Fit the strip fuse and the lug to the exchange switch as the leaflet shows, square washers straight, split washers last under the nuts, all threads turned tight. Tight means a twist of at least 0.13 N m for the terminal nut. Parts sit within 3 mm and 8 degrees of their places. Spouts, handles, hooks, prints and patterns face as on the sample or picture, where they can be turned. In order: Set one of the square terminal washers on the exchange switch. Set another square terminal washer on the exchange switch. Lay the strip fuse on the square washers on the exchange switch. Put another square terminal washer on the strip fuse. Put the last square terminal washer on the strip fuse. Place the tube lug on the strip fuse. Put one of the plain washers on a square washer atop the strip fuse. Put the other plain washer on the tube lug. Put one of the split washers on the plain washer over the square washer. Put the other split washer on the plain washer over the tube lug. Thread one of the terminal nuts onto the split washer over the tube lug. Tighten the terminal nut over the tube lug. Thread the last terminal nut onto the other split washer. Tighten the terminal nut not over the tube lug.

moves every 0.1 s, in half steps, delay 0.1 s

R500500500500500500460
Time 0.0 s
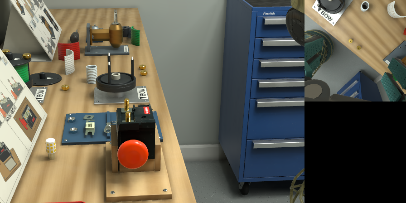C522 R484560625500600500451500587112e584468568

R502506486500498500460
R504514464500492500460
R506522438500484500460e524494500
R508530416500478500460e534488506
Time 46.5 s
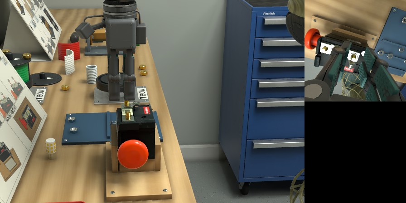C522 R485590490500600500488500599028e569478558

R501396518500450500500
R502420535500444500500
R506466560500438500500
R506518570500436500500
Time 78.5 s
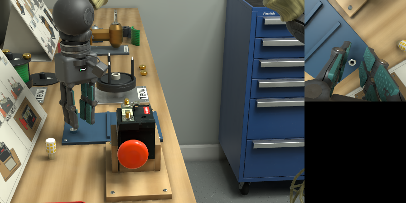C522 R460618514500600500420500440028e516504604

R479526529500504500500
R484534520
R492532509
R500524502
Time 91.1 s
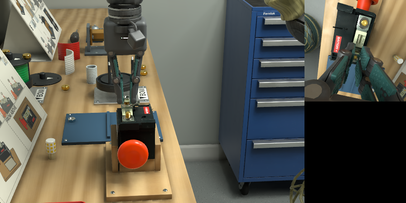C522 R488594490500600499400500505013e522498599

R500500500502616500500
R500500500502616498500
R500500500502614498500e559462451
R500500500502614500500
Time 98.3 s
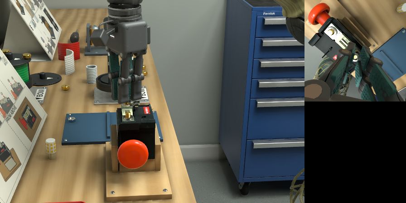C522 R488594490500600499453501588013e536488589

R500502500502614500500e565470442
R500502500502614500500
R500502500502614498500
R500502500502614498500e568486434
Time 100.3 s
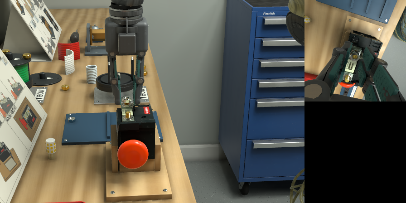C522 R488594490500600500598500518025e570479556

R500498500500398500500e436502564
R500498498500398500500
R498500500500398500500
R500500500500398500500
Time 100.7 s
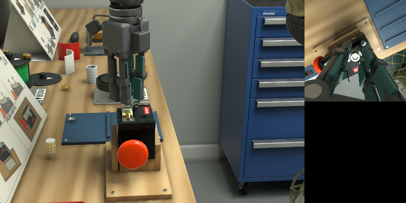C522 R488594490500600500557500582025e557479570

R502498498500398500500e435520560
R502500500500398500500
R498500502498398500500
R500500500498398500500
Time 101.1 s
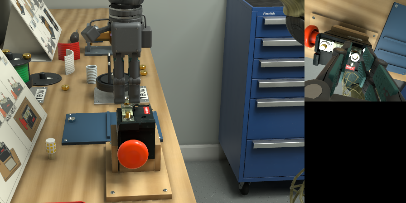C522 R488594490500600500481500598025e544483582

R502498498500398500500e442534545
R502500500500398500500
R500502500500398500500
R500502500500398500500e449544536
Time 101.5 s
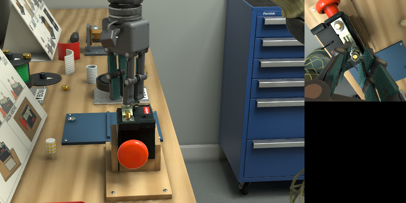C522 R488594490500600500417500556025e532490592

R500500498500408500500
R500500500500444500500
hold
R502498500500498500500
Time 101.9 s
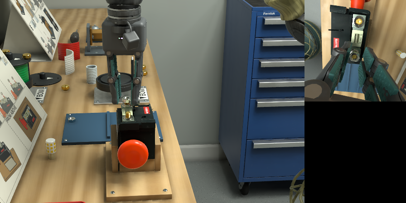C522 R488594490500600500400500506025e523498598

hold
hold
R500500500500500500475
R502500498
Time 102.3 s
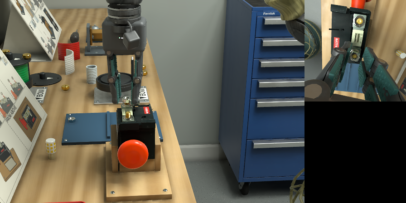C522 R488594490500600500400500506025e523498598

hold
hold
R500500500500512500500
R500500500500552500500e521480485
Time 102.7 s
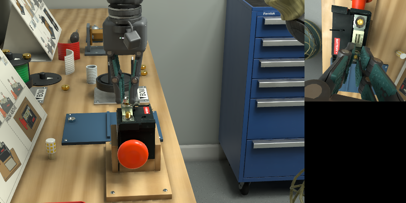C522 R488594490500600500400500507013e523498598

R500500500500592500500
R500500500502610500500e551458462
R500500500502612500500
R500500500502612500500
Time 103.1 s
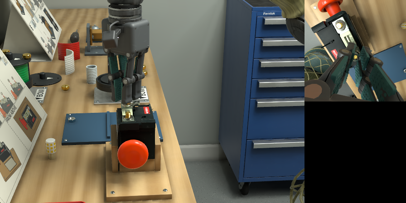C522 R488594490500600500420500560013e530491593

R500500500502612500500e562464448
R500500500502614500500
R500500500500612498500
R500502500502612498500
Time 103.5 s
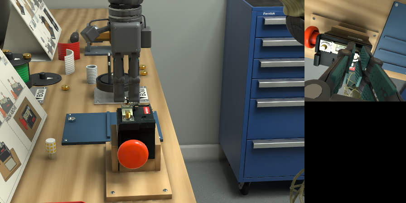C522 R488594490500600499504501600013e544483582

R500502500502610500500e566482436
R500502500502612500500
R500502500502612500500
R500502500502612500500e567498430
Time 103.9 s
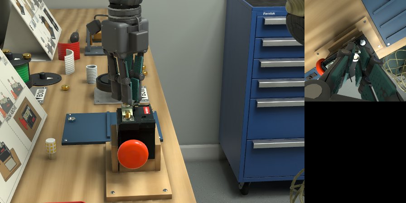C522 R488594490501600499578500563013e558479569

R500502500502602500500
R500502500502560500500
hold
hold
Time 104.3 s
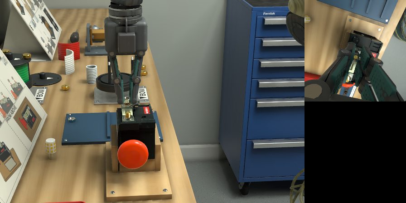C522 R488594490500600499600500509013e570479557

R500502500502500500512
hold
hold
hold
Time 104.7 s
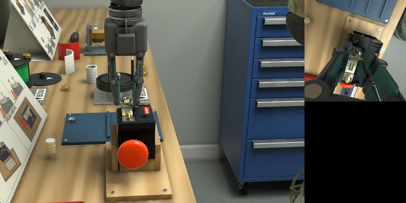C522 R488594490500600500600500508025e570479556

R502498500500498500500
R500498502500472500500
R497500504500434500500
R495500507500410500500e441498563
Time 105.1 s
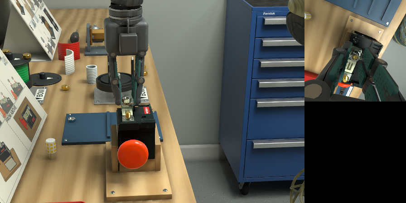C522 R488594490500600500597500524025e569479557

R493500507500404500500
R491498503500402500500
R492500497500402500500
R491500494500402500500e434520556
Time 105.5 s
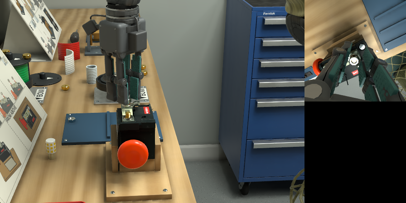C522 R486594491500600500563500577025e556479570

R491500494500402500500e432526553
R491500492498404500500
R494500487498402500500
R499498484500402500500
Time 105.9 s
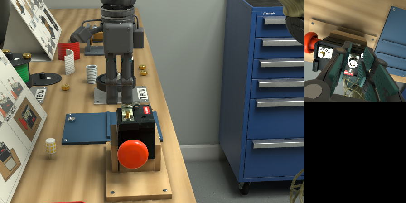C522 R484594489500600500484500599025e542484581

R503500484500402500500e447536527
R505500483500402500500e447538527
R507502483500404500500e454538523
R508502487500430500500e469528515
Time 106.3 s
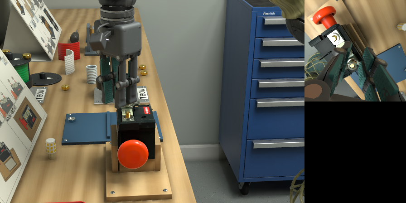C522 R485594486500600500421500561025e531492588

R505502495500468500500
hold
hold
R500500500500502500475
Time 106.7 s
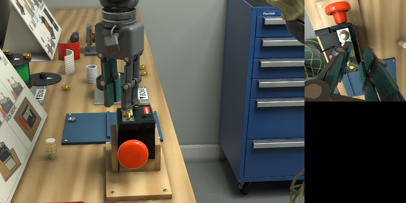C522 R486595484500600500409500541025e526496590

hold
hold
hold
hold
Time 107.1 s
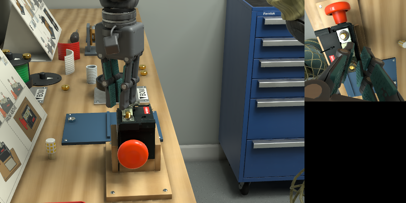C522 R486595484500600500409500542016e526496589

R495498503500528500500
R488498508500574500500
R485500514500602500500e543466475
R487500516502608500500e547466472
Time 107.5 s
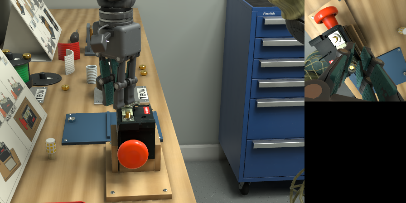C522 R484595486500600500430501572016e530493588

R493500519502608500500e554464467
R496500522502608500500e559464463
R500500522502610500500e564464460
R505500521502610500500e567468454
